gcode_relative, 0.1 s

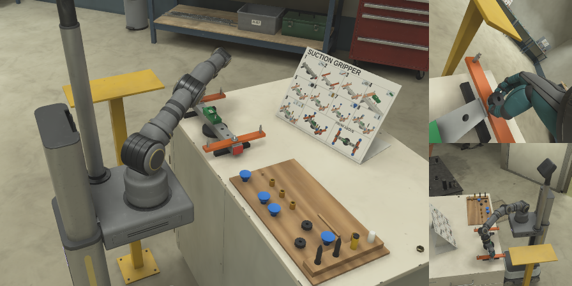R 427 449 982, 0 0 -100, -44 90 0, 25, tips 13 21 104, 20 58 105, 5 58 105. Base. Camera -215 -1050 1885, 35 74 -57, 90 -43 1

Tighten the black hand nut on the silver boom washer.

G91 G1 X-0.4 Y-0.8 Z-0.3 A0.0 B0.1 C-8.6 S10.0
